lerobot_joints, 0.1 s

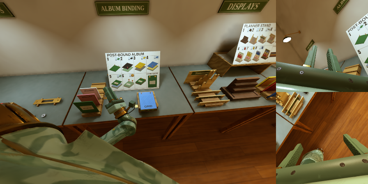R joints 53 120 -22 132 -100 93 11, 305 -433 421, 42 -10 -90, -21 -98 1, 110. L joints -10 13 -28 118 35 106 -8, 335 313 242, 44 79 43, 68 3 -74, 28. Torso joints 417. Base. Head 26 49. Camera 111 33 591, 59 28 -75, 43 -90 0
{"right_j1.pos": 52.6, "right_j2.pos": 119.7, "right_j3.pos": -22.2, "right_j4.pos": 132.2, "right_j5.pos": -99.5, "right_j6.pos": 93.0, "right_j7.pos": 11.2, "right_grip.pos": 100, "left_j1.pos": -10.1, "left_j2.pos": 12.6, "left_j3.pos": -28.2, "left_j4.pos": 118.0, "left_j5.pos": 35.1, "left_j6.pos": 106.2, "left_j7.pos": -8.0, "left_grip.pos": 25, "t1.pos": 416.6, "forward.pos": 0.0, "left.pos": 0.0, "turn_left.pos": 0.0, "pan.pos": 25.5, "tilt.pos": 48.7}

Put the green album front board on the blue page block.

{"right_j1.pos": 52.6, "right_j2.pos": 119.8, "right_j3.pos": -22.1, "right_j4.pos": 132.2, "right_j5.pos": -99.5, "right_j6.pos": 93.1, "right_j7.pos": 11.2, "right_grip.pos": 100, "left_j1.pos": -8.3, "left_j2.pos": 9.2, "left_j3.pos": -24.6, "left_j4.pos": 117.6, "left_j5.pos": 32.7, "left_j6.pos": 111.2, "left_j7.pos": -8.4, "left_grip.pos": 25, "t1.pos": 416.2, "forward.pos": 0.0, "left.pos": -0.1, "turn_left.pos": 0.0, "pan.pos": 25.5, "tilt.pos": 48.7}
